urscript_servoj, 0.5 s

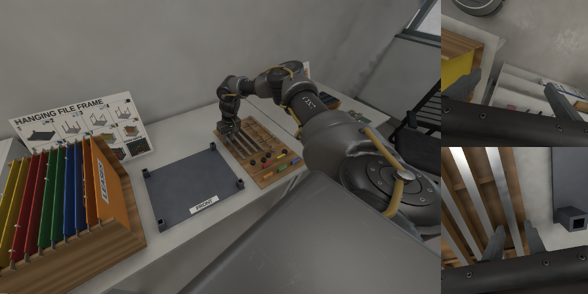R joints 87 43 -115 63 -65 10 121, 584 -469 28, 0 0 -100, 13 99 0, 34. L joints -25 127 27 120 -69 27 142, 408 442 302, 0 0 -100, 0 100 0, 110. Torso joints 706. Base. Head -38 47. Camera 113 -49 643, 54 -42 -73, -62 -79 0
servoj([1.5211, 0.7432, -2.0062, 1.1027, -1.1297, 0.1694, 2.1093]) # right
rq_move(177) # right
servoj([-0.4360, 2.2212, 0.4773, 2.1012, -1.2092, 0.4682, 2.4845]) # left
rq_move(0) # left
set_torso([0.706])
set_base([0.000, 0.000, 0.0000])
set_head([-0.6640, 0.8198])

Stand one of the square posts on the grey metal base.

servoj([1.5196, 0.7441, -2.0060, 1.1027, -1.1282, 0.1687, 2.1082]) # right
rq_move(255) # right
